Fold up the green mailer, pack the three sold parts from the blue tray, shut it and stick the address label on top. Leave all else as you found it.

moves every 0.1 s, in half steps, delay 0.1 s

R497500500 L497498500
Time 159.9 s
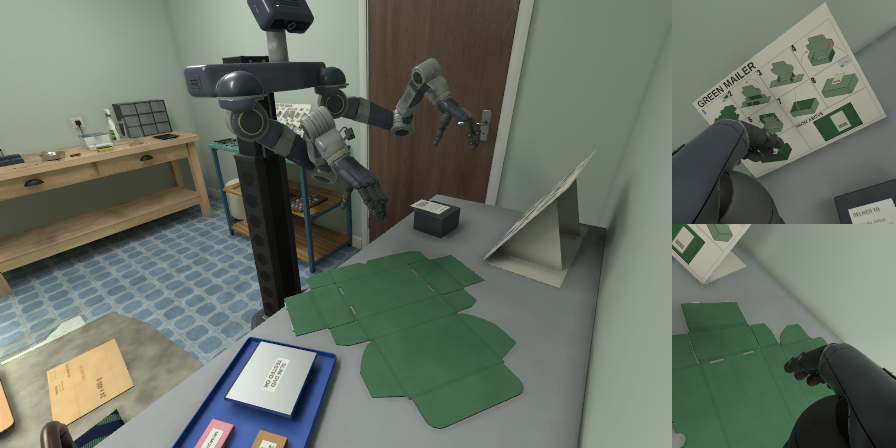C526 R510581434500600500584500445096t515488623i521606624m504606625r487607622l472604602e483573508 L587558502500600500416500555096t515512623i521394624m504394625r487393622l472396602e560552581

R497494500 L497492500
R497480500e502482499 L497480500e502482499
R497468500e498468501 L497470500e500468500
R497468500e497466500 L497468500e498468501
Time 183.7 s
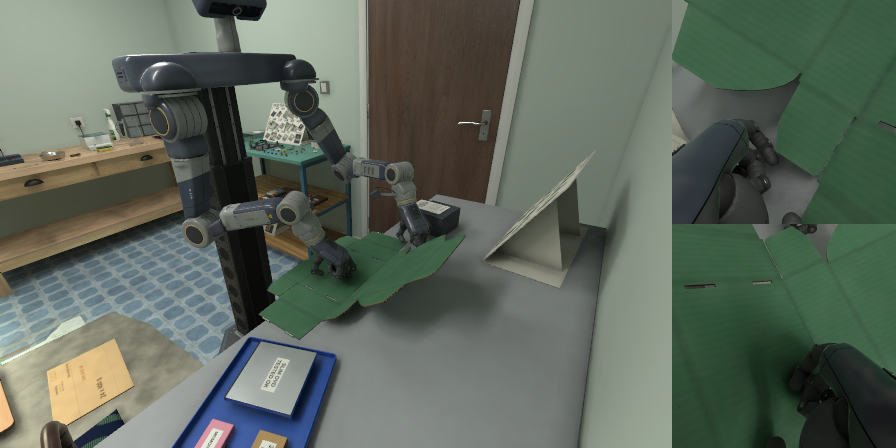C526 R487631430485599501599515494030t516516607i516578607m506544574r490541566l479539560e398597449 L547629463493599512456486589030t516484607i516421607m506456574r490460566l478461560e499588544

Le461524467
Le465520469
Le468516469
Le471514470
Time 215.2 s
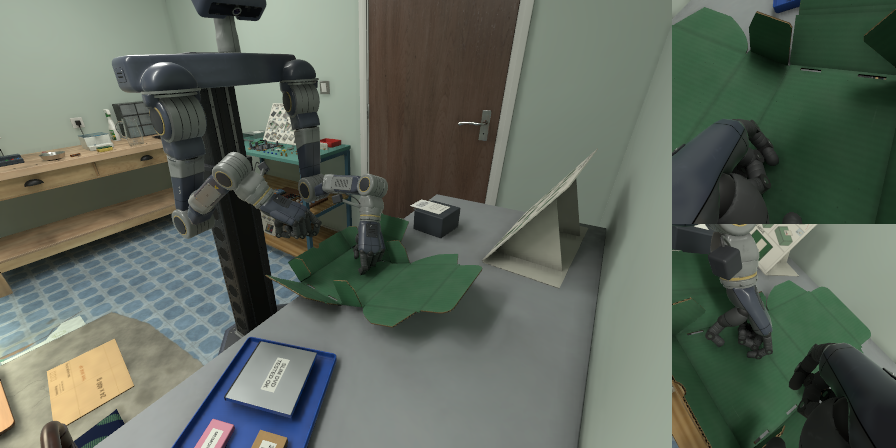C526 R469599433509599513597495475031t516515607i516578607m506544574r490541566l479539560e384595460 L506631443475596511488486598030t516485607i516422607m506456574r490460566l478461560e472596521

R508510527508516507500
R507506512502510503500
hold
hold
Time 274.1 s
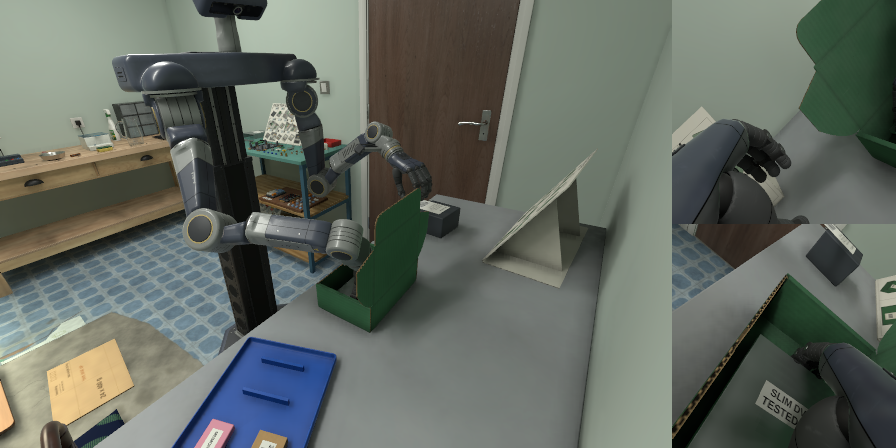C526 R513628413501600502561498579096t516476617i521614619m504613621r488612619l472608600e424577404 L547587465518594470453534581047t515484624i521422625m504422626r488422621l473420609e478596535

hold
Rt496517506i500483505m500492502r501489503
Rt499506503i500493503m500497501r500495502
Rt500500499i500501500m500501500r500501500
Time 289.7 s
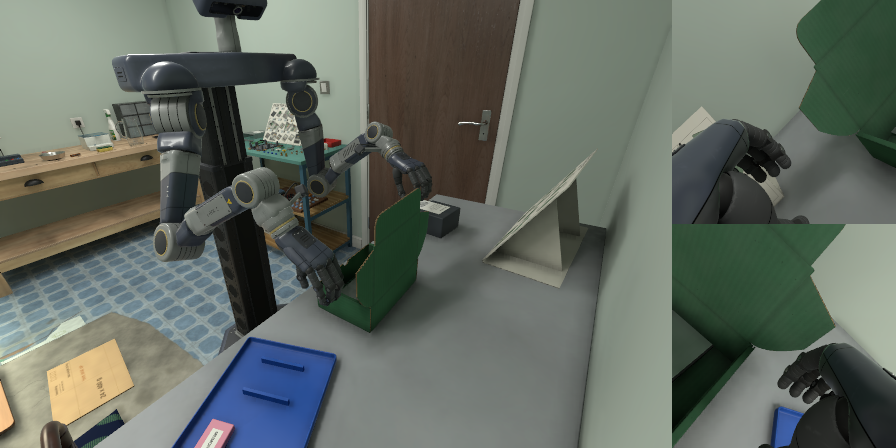C526 R480600376500600500587500451056t515512624i521583626m504582625r487583622l472585610e395588414 L547587465518594470453534581047t515484624i521422625m504422626r488422621l473420609e478596535

R441504416498488501500
R441506416498486501500
R441506416500486500500
R441506416500488500500e477472462
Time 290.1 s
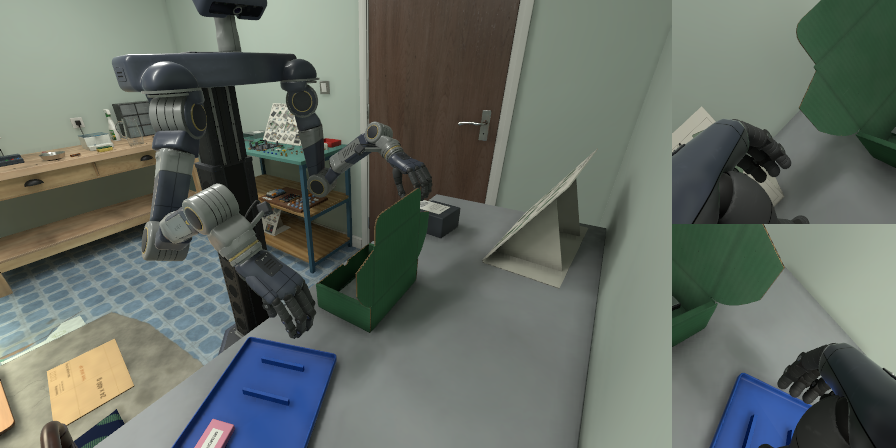C526 R467602357500600500592500461056t515512624i521583626m504582625r487583622l472585610e390585409 L547587465518594470453534581047t515484624i521422625m504422626r488422621l473420609e478596535

R443504418500488500500
R441504419500486500500
R441506419498486501500
R443508418498488501500
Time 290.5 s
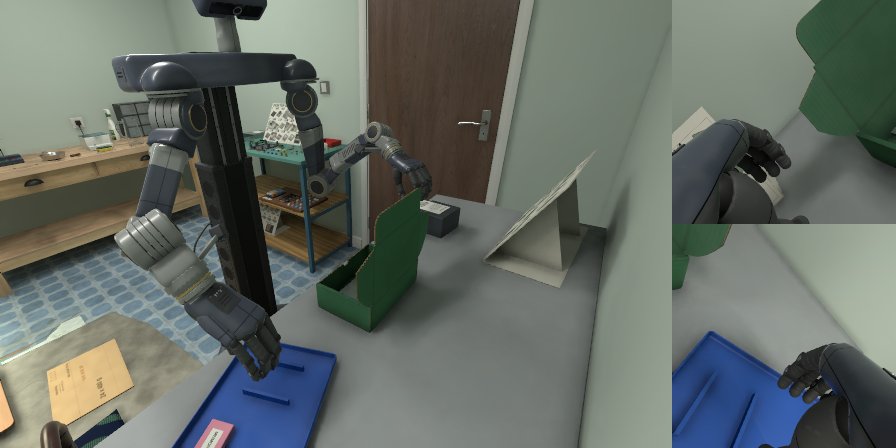C526 R454603338500600501596500470056t515512624i521583626m504582625r487583622l472585610e386577400 L547587465518594470453534581047t515484624i521422625m504422626r488422621l473420609e478596535

R448512424499488498500
R460528443499490498500
R473546465498494501500
R488548484
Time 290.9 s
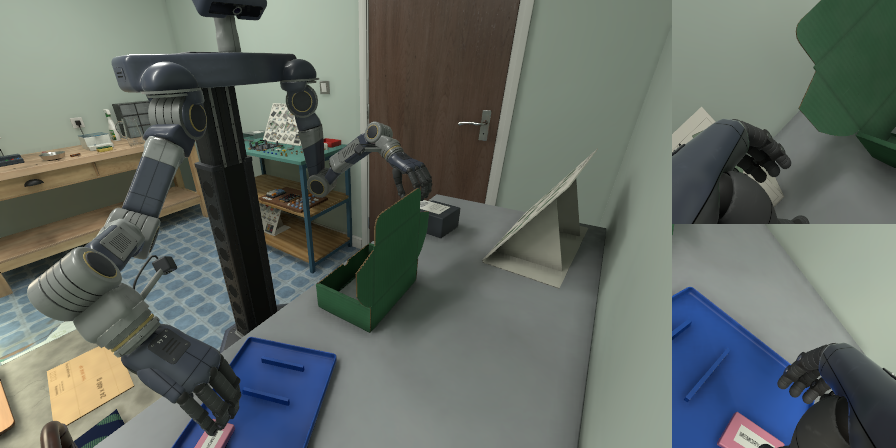C526 R444609322501600501598500478056t515512624i521583626m504582625r487583622l472585610e387571393 L547587465518594470453534581047t515484624i521422625m504422626r488422621l473420609e478596535

R496540498
R500522503
hold
R500498503
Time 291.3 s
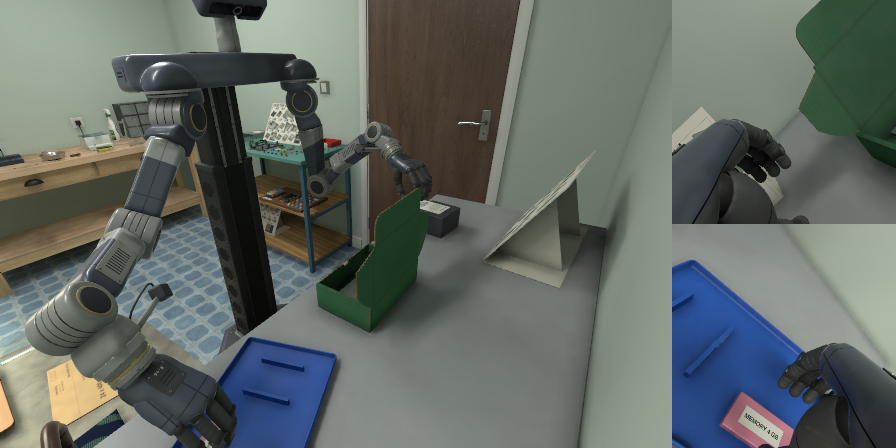C526 R443616321500600500598500479056t515512624i521583626m504582625r487583622l472585610e388571394 L547587465518594470453534581047t515484624i521422625m504422626r488422621l473420609e478596535

hold
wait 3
R501496504
hold
hold
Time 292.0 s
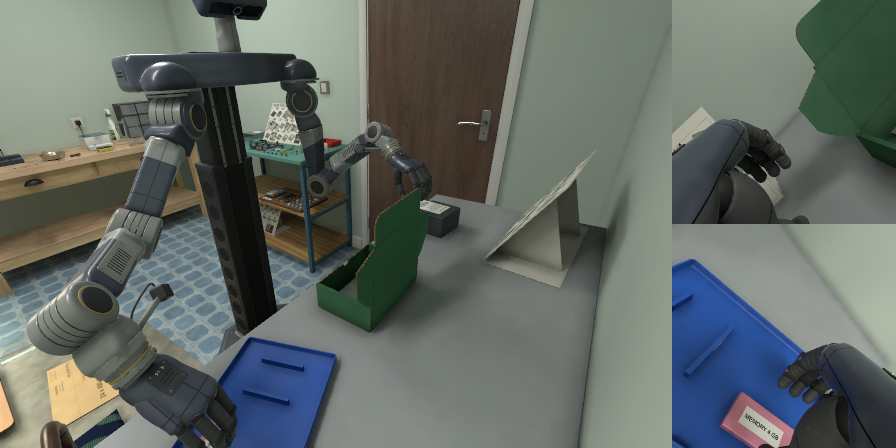C526 R443616321500600500598500479056t515512624i521583626m504582625r487583622l472585610e388572394 L547587465518594470453534581047t515484624i521422625m504422626r488422621l473420609e478596535

hold
R500514503500504500500t500502500i500499500r500497500l500497500e495502504
R498532504500510500500t500510500i500495500m500497500
R495536504500510500500t500503500i500499500m500499500
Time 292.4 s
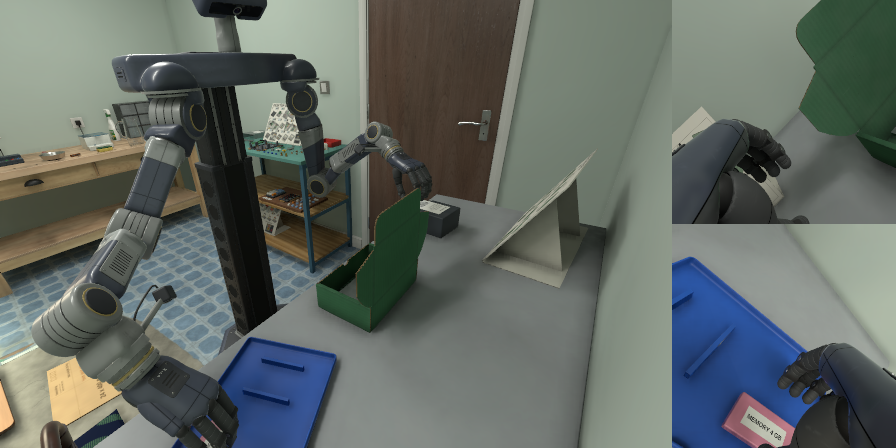C526 R443619321500600500597500475052t515515624i521581626m504582625r487580622l473582610e388573395 L547587465518594470453534581047t515484624i521422625m504422626r488422621l473420609e478596535

R497532505500506500500t501511499i500494500m500496500
R500528503t500497500i500499500m500498500
R500524503
R500512503
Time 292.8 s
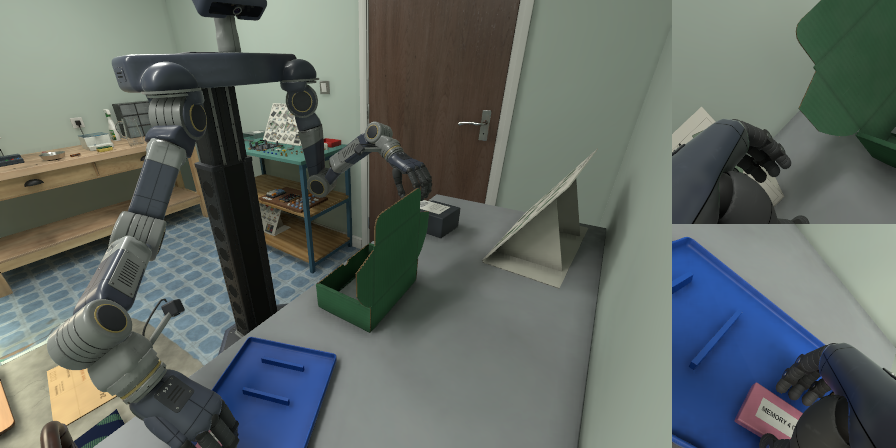C526 R443626322500600500596500473047t515517624i521578626m504579625r487580622l472581610e389575397 L547587465518594470453534581047t515484624i521422625m504422626r488422621l473420609e478596535

hold
R500500503
hold
Rt500504500i500496500m500496500r500496500l500497500
Rt500512500i500488500m500488500r500488500l500490500
Rt500512500m500488500r500488500l500489500
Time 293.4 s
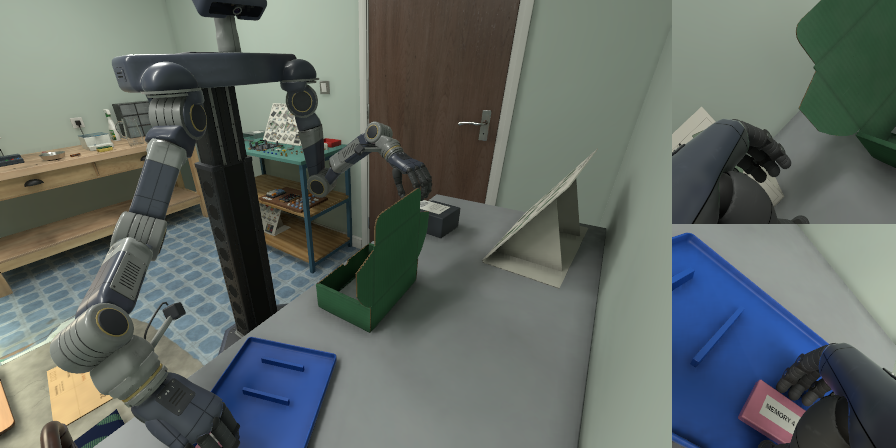C526 R443627322500600500596500473044t515517624i521577626m504576625r487577622l472579610e389575397 L547587465518594470453534581047t515484624i521422625m504422626r488422621l473420609e478596535

Rt500503499i500498499m500500499r500495500l500494500
Rt501517496i500495498m500500498r501498499
Rt502529492i499489497m500496498
Rt502533489i499485496m500493498r501496499
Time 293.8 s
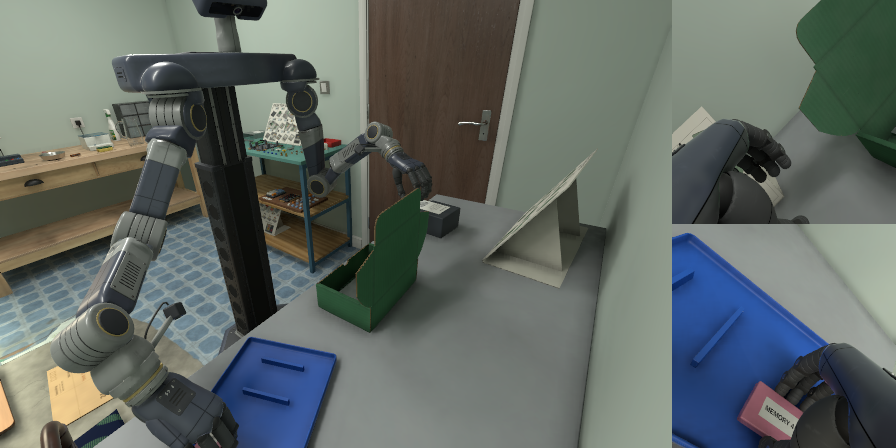C526 R443627322500600500596500473038t516520624i521573625m504573625r487571622l472571610e389575397 L547587465518594470453534581047t515484624i521422625m504422626r488422621l473420609e478596535

Rt502531490i499484496
Rt501532490i500481496m501490498l500498500
Rt501531490
Ri500481495r500495499
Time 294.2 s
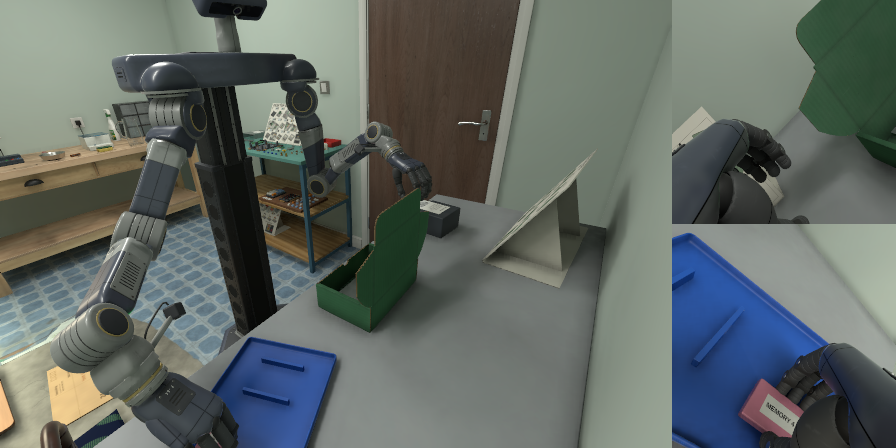C526 R443627322500600500596500473036t516522624i521573625m504573625r488572622l472570610e389575397 L547587465518594470453534581047t515484624i521422625m504422626r488422621l473420609e478596535

R500496503
R500478503
R502456506
R513446520499502498500
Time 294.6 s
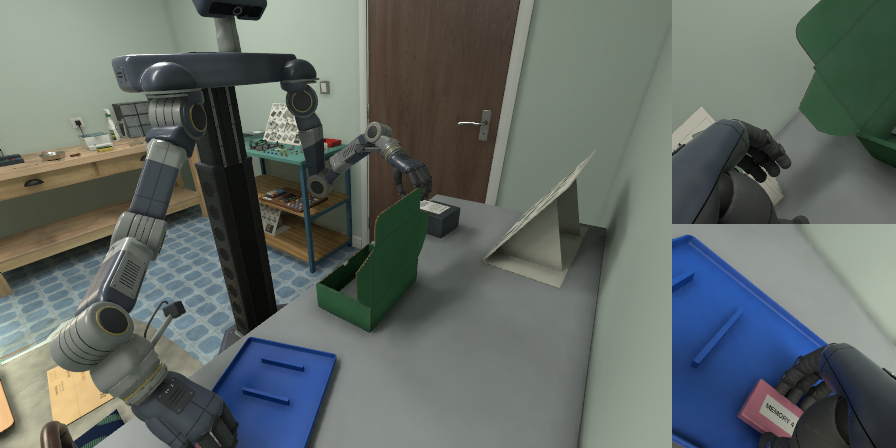C526 R443624322500600500596500473036t516522624i521573625m504572625r487572622l472569610e388574397 L547587465518594470453534581047t515484624i521422625m504422626r488422621l473420609e478596535

R524446537500504500500
R536446548500506500500
R541448555500506500500
R542454559500506500500e498512517
